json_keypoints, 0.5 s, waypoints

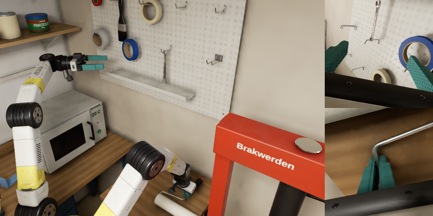R 666 -210 19, 31 0 -95, 0 100 0, 6. L 625 284 664, 63 -78 0, 78 63 0, 110. Camera -159 -658 1100, 69 51 -51, 60 -80 0
{"right": {"points": [628.4, -209.7, 133.0, 665.8, -222.7, 19.0, 665.8, -197.1, 19.0]}, "left": {"points": [549.0, 377.4, 664.1, 675.1, 325.2, 664.2, 574.2, 243.3, 664.6]}}

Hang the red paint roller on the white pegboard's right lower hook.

{"right": {"points": [630.3, -208.8, 153.3, 667.4, -218.9, 39.2, 667.3, -198.9, 39.2]}, "left": {"points": [549.1, 377.3, 664.0, 675.1, 325.1, 664.1, 574.3, 243.2, 664.6]}}
